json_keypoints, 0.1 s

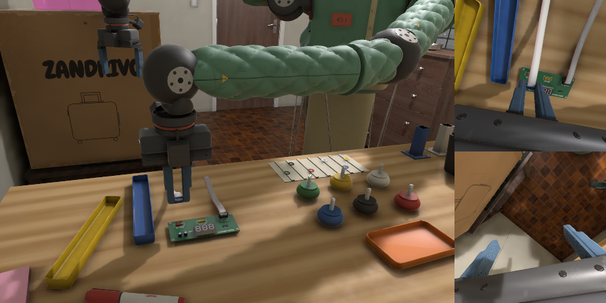R 536 -664 1029, 0 0 -100, 1 100 0, 110. L 945 -281 913, 0 0 -100, -55 83 0, 16. Camera 1380 -53 1216, -87 -28 -41, -31 95 2
{"right": {"points": [535.6, -663.6, 1149.1, 535.3, -728.8, 1029.2, 536.1, -598.8, 1029.1]}, "left": {"points": [945.3, -281.0, 1032.5, 935.5, -266.0, 912.5, 955.4, -296.0, 912.6]}}

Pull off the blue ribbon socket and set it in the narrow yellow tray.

{"right": {"points": [535.8, -663.9, 1148.8, 535.3, -729.1, 1028.9, 536.4, -599.1, 1028.7]}, "left": {"points": [944.7, -282.6, 1043.3, 939.3, -274.2, 923.3, 950.4, -290.9, 923.3]}}
